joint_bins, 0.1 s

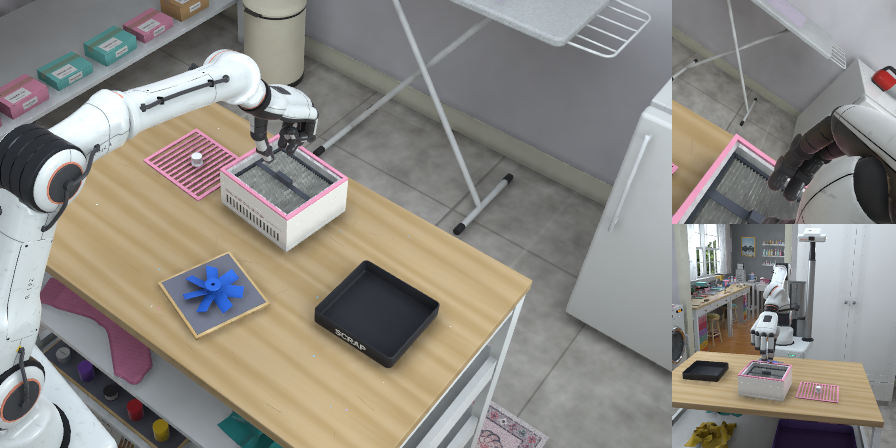R joints -12 22 84 -20 43 2, 754 154 161, 1 0 -100, 100 7 1, 28, tips 21 42 177, 33 91 178, 9 91 178, -14 57 94, -30 55 85. Torso joints 450. Base. Camera -117 -863 1318, 50 49 -71, 73 -68 6

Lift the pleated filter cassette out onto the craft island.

129 129 129 130 126 127 52 128 128 128 128 128 128 128 128 128 128 128 128 128 128 128 128 128 128 128
